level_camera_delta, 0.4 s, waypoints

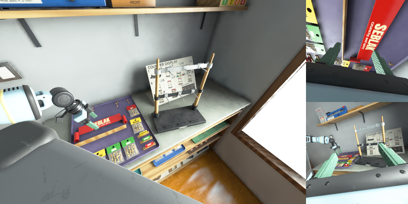R 459 291 95, -70 -18 69, 70 1 71, 101. L -319 484 377, 28 95 14, -44 0 90, 77. Base. Head 21 42. Camera 585, 0 67 74, 100 0 0

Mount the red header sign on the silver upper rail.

R500500500 L471547542501497497500 B500500500
